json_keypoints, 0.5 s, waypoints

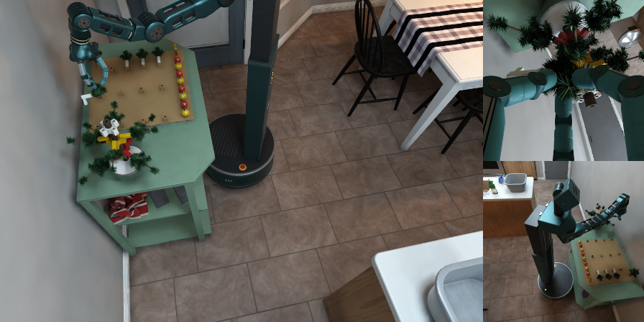R 433 519 1174, -28 41 -87, -88 26 40, 18, tips 0 -17 152, 16 9 150, -15 8 152. Base. Camera -280 1257 2048, 10 -52 -85, -97 -23 2
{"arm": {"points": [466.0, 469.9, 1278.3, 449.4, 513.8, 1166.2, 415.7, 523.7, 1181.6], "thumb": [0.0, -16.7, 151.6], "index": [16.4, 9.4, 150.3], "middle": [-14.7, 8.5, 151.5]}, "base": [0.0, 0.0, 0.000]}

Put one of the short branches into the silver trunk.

{"arm": {"points": [362.3, 539.5, 1312.0, 361.7, 556.0, 1192.6, 339.0, 550.3, 1194.3], "thumb": [0.0, -3.9, 145.6], "index": [7.8, 1.4, 145.4], "middle": [-4.7, -3.5, 143.5]}}
